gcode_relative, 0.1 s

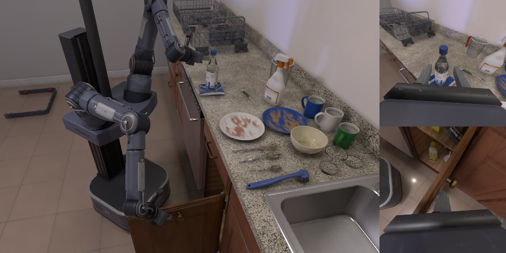R 580 -291 548, 24 54 -80, 97 -15 19, 0. L 393 299 1025, 10 91 -39, 99 -11 0, 54. Camera 989 -775 1555, -41 66 -62, 85 53 0

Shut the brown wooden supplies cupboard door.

T1 G91 G1 X-10.8 Y10.8 Z-0.1 A0.6 B1.6 C0.2 S0.0
